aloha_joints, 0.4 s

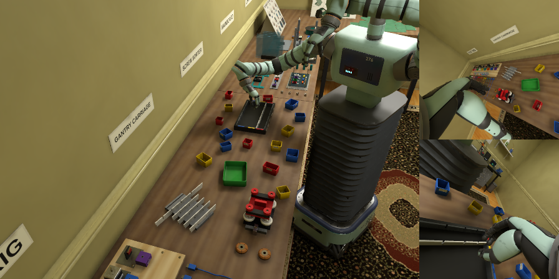R joints 4 50 16 103 132 -122 -27, 346 -389 112, -3 3 -100, 17 98 3, 16, tips 13 25 105, 20 54 105, 6 54 105. L joints 140 43 -91 88 131 -98 103, 468 -10 514, 0 1 -100, -100 0 0, 81, tips 13 10 103, 18 -89 104, 3 -90 105. Torso joints 266. Base. Camera 1454 595 985, -51 -63 -59, -75 65 -4
[2.451, 0.757, -1.584, 1.540, 2.291, -1.705, 1.805, 1.00, 0.013, 0.010, 0.103, 0.018, -0.089, 0.104, 0.003, -0.090, 0.105, 0.062, 0.870, 0.271, 1.801, 2.301, -2.125, -0.473, 0.20, 0.013, 0.025, 0.105, 0.020, 0.054, 0.105, 0.006, 0.054, 0.105, 0.266, 0.000, 0.000, 0.000]

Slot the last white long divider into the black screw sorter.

[2.451, 0.756, -1.584, 1.539, 2.292, -1.706, 1.804, 1.00, 0.013, 0.010, 0.103, 0.018, -0.089, 0.104, 0.003, -0.090, 0.105, 0.079, 0.785, 0.355, 1.893, 1.915, -1.890, -0.110, 0.20, 0.013, 0.025, 0.105, 0.020, 0.054, 0.105, 0.006, 0.054, 0.105, 0.265, 0.000, 0.000, 0.000]
